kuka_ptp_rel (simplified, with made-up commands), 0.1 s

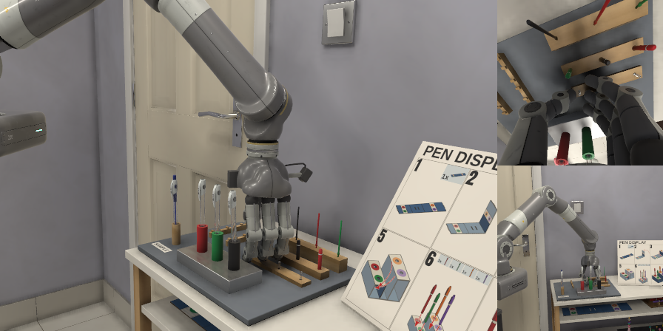R joints 1 54 -16 84 4 52 36, 680 -126 805, 1 -1 -100, 29 -96 1, 13, tips 0 -19 176, 30 17 178, 0 17 178, -30 17 178. Torso joints 751. Base. Camera 648 -931 1118, 1 98 -19, 100 0 3

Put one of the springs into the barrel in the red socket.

PTP_REL {A1 0.03, A2 0.07, A3 0.01, A4 -0.06, A5 0.01, A6 0.01, A7 -0.02}
GRIP(13.1)
